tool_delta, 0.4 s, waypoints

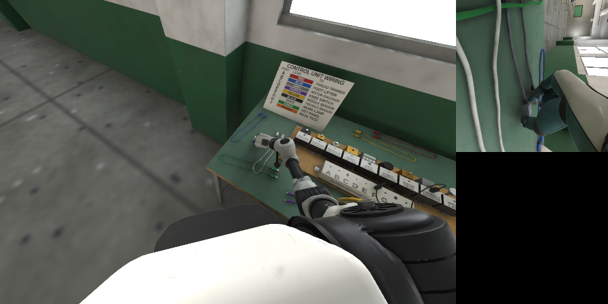R 195 746 546, 13 72 68, -98 0 19, 13, tips 15 27 125, 15 67 126, 7 44 74, -10 40 66, -21 39 60. Base. Head -12 57. Camera 762, 0 84 54, 100 0 0

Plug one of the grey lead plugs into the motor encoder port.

R504500503500500500498t500503500i500497500m500500500r500500500l500500500 B500500500
